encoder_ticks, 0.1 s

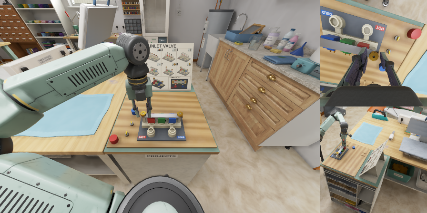R joints -82 113 62 122 55 99 -62, 556 72 107, 0 0 -100, -24 97 0, 34. Torso joints 560. Base. Head 0 43. Camera 239 0 435, 73 0 -68, 0 -100 0
1115,3331,2749,3437,2679,3179,1337,34,560,0,0,2048,2046,2537

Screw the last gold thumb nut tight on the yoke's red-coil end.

1115,3335,2750,3437,2677,3177,987,34,559,0,0,2048,2046,2537
